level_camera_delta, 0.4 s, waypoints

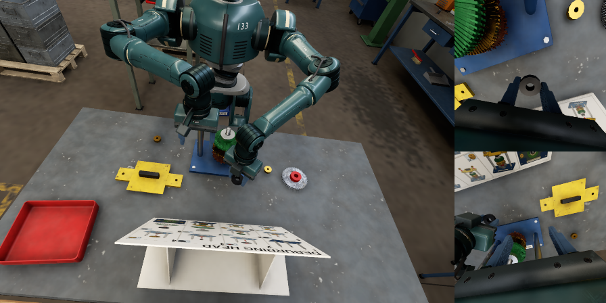R -32 496 425, 0 100 1, -100 0 7, 74. L 110 633 393, 0 100 1, 82 0 -58, 40. Base. Camera 713, 9 78 62, 99 -12 0

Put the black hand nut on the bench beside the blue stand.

R573496567 L505558482499555501489
